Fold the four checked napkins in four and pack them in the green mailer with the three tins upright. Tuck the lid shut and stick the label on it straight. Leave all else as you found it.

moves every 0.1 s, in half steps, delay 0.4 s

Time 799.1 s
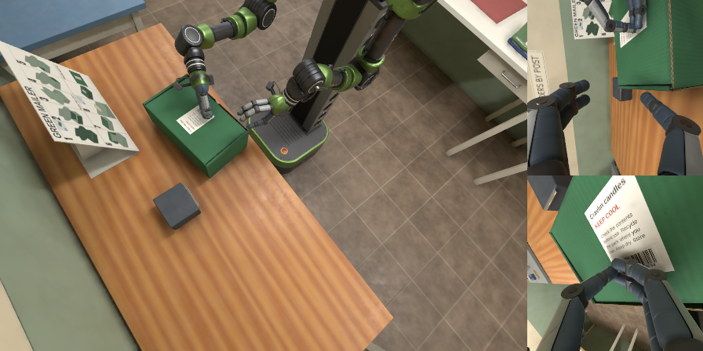C570 R473696374517584448473554580000t500495645i512504646m488504646e518672478 L508677358414538466535593513072t500545646i512456647m488456647e615676418

R499488503
R484486517
R471490532
R471502532
R483512519
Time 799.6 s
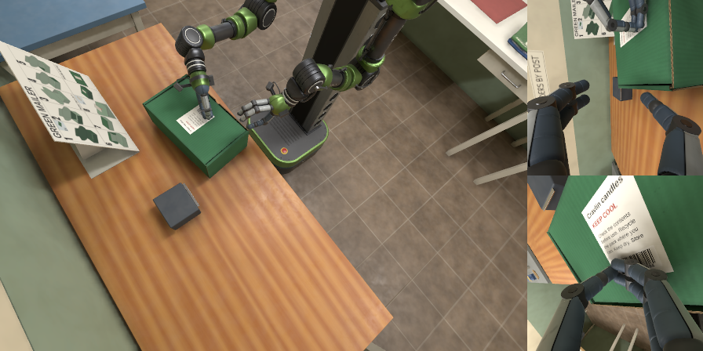C570 R473696374517584449473554580000t500495645i512504646m488504646e518672478 L508677358414538466535593513072t500545646i512456647m488456647e615676418

hold
R499506503
R501502502
hold
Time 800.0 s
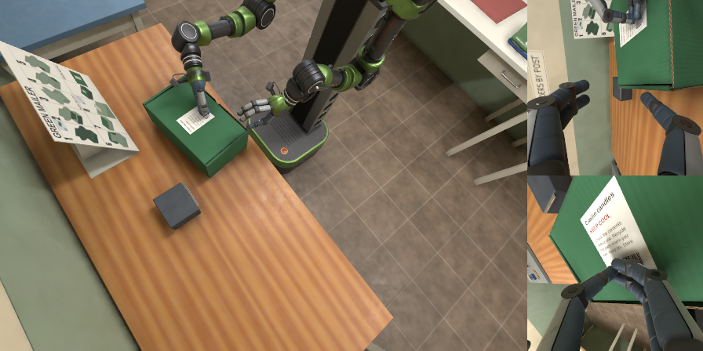C570 R469696378517584448473554580000t500495645i512504646m488504646e517672479 L508677358414538466535593513072t500545646i512456647m488456647e615676418

hold
hold
hold
hold
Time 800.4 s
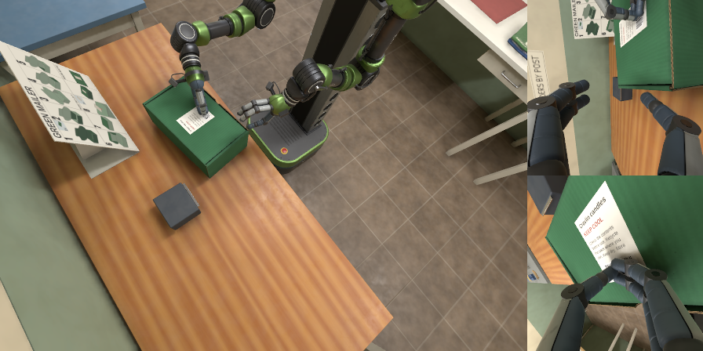C570 R468697378517584448473554580000t500495645i512503646m488504646e517672479 L508677358414538466535593513072t500545646i512456647m488456647e615676418

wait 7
Rt500502499
hold
hold
hold
R501492502
R499486503
R484484517
R471490532
R473504531
R483512519
R494512507
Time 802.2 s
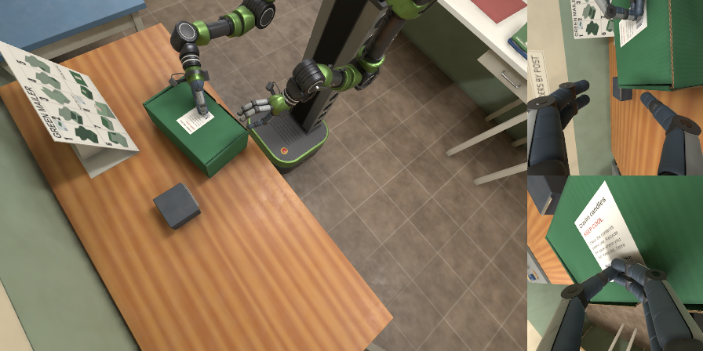C570 R468696378517584449473554580000t500495645i512504646m488504646e517672479 L508677358414538466535593513072t500545646i512456647m488456647e615676418

hold
hold
hold
hold
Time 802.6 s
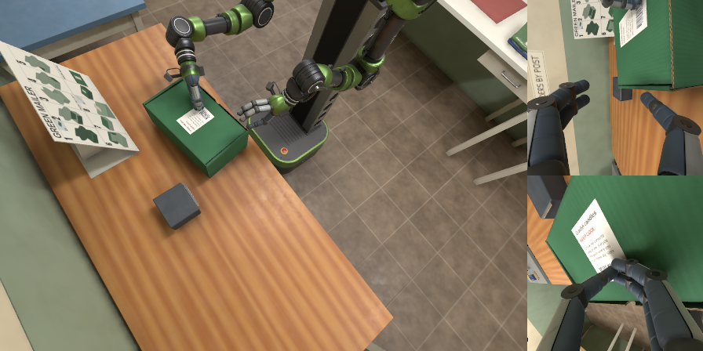C570 R464696382517584448474554580000t500495645i512504646m488504646e515672480 L508677358414538466535593513072t500545646i512456647m488456647e615676418

R502490504 L504496500t500503500i500496500m500497500
R502480504 L511494499t500504500i500495500m500495500
R501468506 L515490499499500503500t500505500i500494500m500494500
R500460509 L520488500t500504500
R500458513498500501500t500499500i500501500m500501500 L521486499t500505500i500495500m500495500
R498460519t500497500i500504500m500503500 L521486499t500505500i500495500m500495500
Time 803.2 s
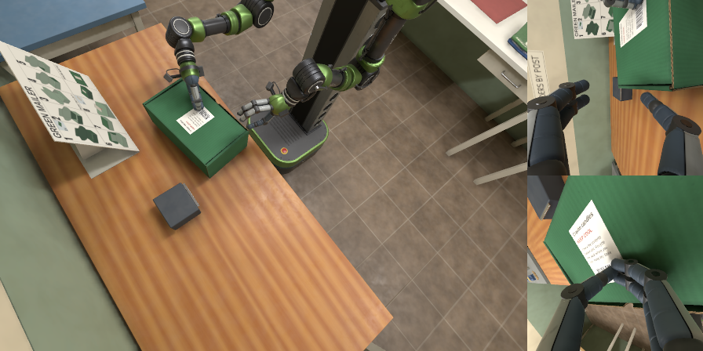C570 R464696383517584449473554580000t500495645i512504646m488504646e515672480 L508677358414538466535593513075t500547646i512455647m488455647e615676418

R497462526497500504500t500489501i500511501m500511501 L523486498t500506500i500494500m500494500
R495462531t500495501i500505501m500505501 L523486498499498503500
R494462538496502506500t500489500i500511500m500511500 L525484497t500505500i500495500m500495500
R493462545496502506500t500497500i500503500m500504500 L526484499t500505500i500495500m500495500
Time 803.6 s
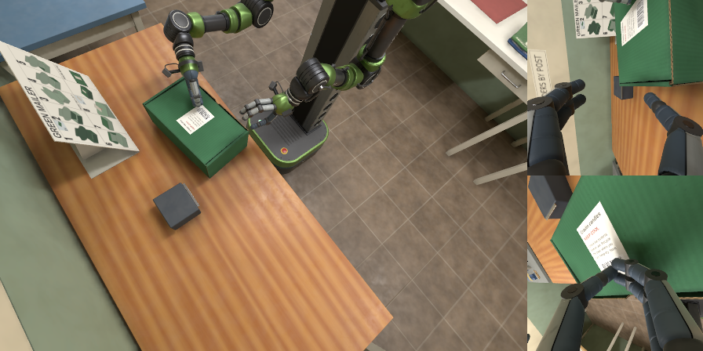C570 R464690384517584448473554580000t500495645i512504646m488504646e515672480 L511675358414537466534593513086t500552646i512449647m488449647e617676420

R494462554495502509500t500489500i500511500m500511500 L524484500t500506500i500494500m500494500
R492462559495502509500t500497500i500504500m500504500 L522486500499500503500i500495500m500495500
R490462562495502509500t500490500i500511500m500510500 L521488499t500505499i500495499m500495499
R489464565494504510500t500497500i500503500m500503500 L519488498t500505499i500495499m500495499
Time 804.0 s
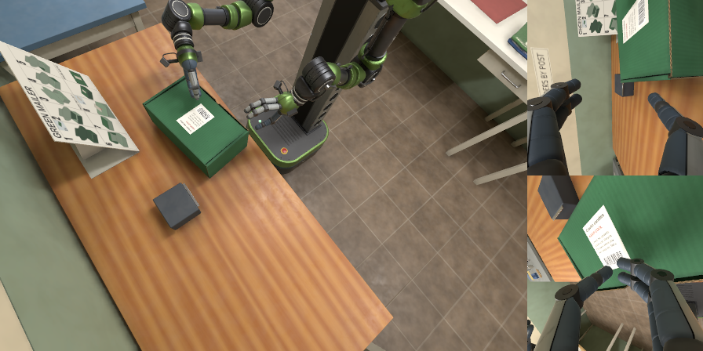C570 R462684389515583447472555579011t500485646i512513646m488513647e516673483 L515673357413536465533593513098t500558646i512443647m488443647e619676421

R490464569494504510500t500490500i500510500m500510500 L516490497498498501500t500505500i500495500m500495500
R490464571494504510500t500497500i500503500m500504500 L513492498t500504500i500496500m500496500
R490466571494502512500t500490500i500510500m500510500
R490466571493502512500t500497500i500503500m500503500
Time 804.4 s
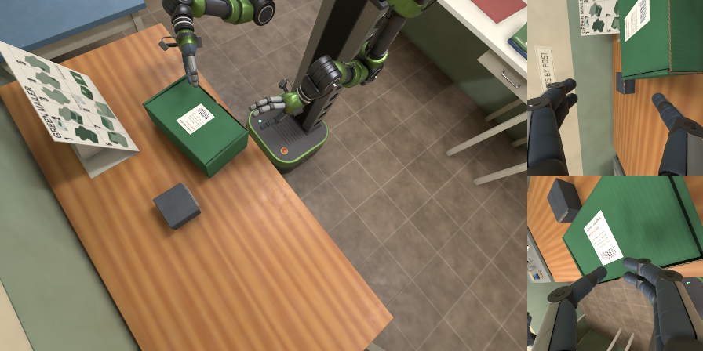C570 R461678399510582444471556578027t500477646i512522647m488521647e518674487 L519671357413535465532594513110t500564646i512437647m488437647e620675423

R491468570493502512500t500491500i500509500m500509500
R491468570493504512500t500497500i500503500m500503500
R491470566494504512500t500491500i500510500m500510500
R492472563494504512500t500497500i500503500m500503500
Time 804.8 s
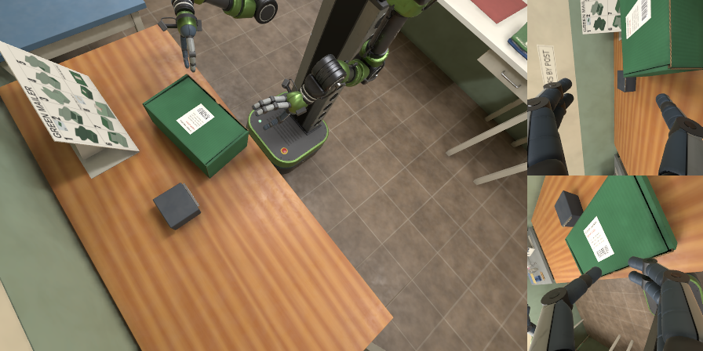C570 R458672410503581441469557576042t500470646i512529647m488529647e521675491 L520670356413534464532594512119t500569646i512433647m488433647e620675424

R494474558494502510500t500491500i500510500m500510500
R495476555494502510500t500497500i500503500m500503500
R497478550494502510500t500490500i500510500m500510500
R499480545495502509500t500497500i500503500m500503500
